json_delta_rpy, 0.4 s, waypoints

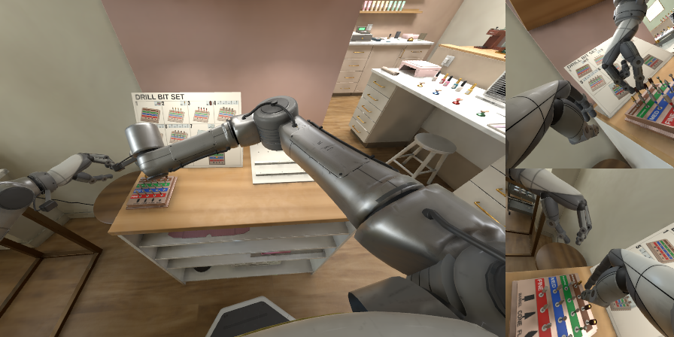R 644 248 64, 5 4 -100, 82 57 7, 0, tips 17 41 135, 17 60 136, 7 47 74, -11 44 66. L 669 382 76, 47 -33 -82, -67 47 -57, 15, tips 16 -35 134, 24 -66 136, 6 -66 135, -11 -67 131. Base. Head -14 45. Camera 134 -17 520, 68 -17 -71, -24 -97 0

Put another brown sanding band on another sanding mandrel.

{"right": {"position": {"x": -1.5, "y": 0.2, "z": -6.4}, "thumb": {"thumb_x": 1.0, "thumb_y": 5.9, "thumb_z": -1.6}, "index": {"index_x": 0.9, "index_y": -5.9, "index_z": -1.8}, "middle": {"middle_x": -0.1, "middle_y": -0.1, "middle_z": -0.2}, "ring": {"ring_x": 0.0, "ring_y": -0.3, "ring_z": 0.8}}, "left": {"position": {"x": 0.2, "y": 0.1, "z": -0.2}, "rotation": {"roll": 0.1, "pitch": 0.0, "yaw": 0.0}, "thumb": {"thumb_x": -0.5, "thumb_y": 0.5, "thumb_z": 0.9}, "index": {"index_x": 0.0, "index_y": -0.2, "index_z": 0.1}, "middle": {"middle_x": 0.0, "middle_y": 0.1, "middle_z": 0.5}, "ring": {"ring_x": 0.0, "ring_y": -0.8, "ring_z": 0.1}}, "head": {"pan": 0.1, "tilt": 0.0}}
